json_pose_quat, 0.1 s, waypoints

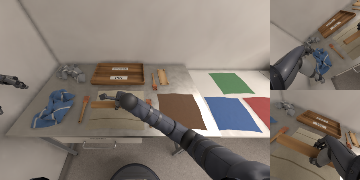R 478 110 949, 0 34 -94, 100 1 1, 35, tips 15 20 124, 20 70 125, 4 69 125, -12 68 122, -28 87 110. L 361 454 1169, 0 0 -100, -100 0 0, 96, tips 15 12 123, 21 -106 124, 4 -106 125, -13 -107 122, -28 -104 102. Base. Head 0 49. Camera 127 0 1478, 66 0 -75, 0 -100 0
{"right": {"position": [0.478, 0.110, 0.949], "rotation": [0.122, -0.691, -0.702, -0.125], "gripper": 0.035, "thumb": [0.015, 0.020, 0.124], "index": [0.020, 0.070, 0.125], "middle": [0.004, 0.069, 0.125], "ring": [-0.012, 0.068, 0.122], "little": [-0.028, 0.087, 0.110]}, "left": {"position": [0.361, 0.454, 1.169], "rotation": [0.000, -0.707, 0.707, -0.001], "gripper": 0.096, "thumb": [0.015, 0.012, 0.123], "index": [0.021, -0.106, 0.124], "middle": [0.004, -0.106, 0.125], "ring": [-0.013, -0.107, 0.122], "little": [-0.028, -0.104, 0.102]}, "base": [0.000, 0.000, 0.000], "head": [0.000, 0.849]}

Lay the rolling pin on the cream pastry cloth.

{"right": {"position": [0.479, 0.110, 0.945], "rotation": [0.120, -0.692, -0.701, -0.122], "gripper": 0.021, "thumb": [0.016, 0.050, 0.115], "index": [0.020, 0.053, 0.120], "middle": [0.004, 0.060, 0.122], "ring": [-0.012, 0.065, 0.121], "little": [-0.028, 0.088, 0.110]}, "left": {"position": [0.362, 0.453, 1.168], "rotation": [0.000, -0.707, 0.707, 0.000]}, "base": [0.000, 0.000, -0.001], "head": [-0.007, 0.847]}
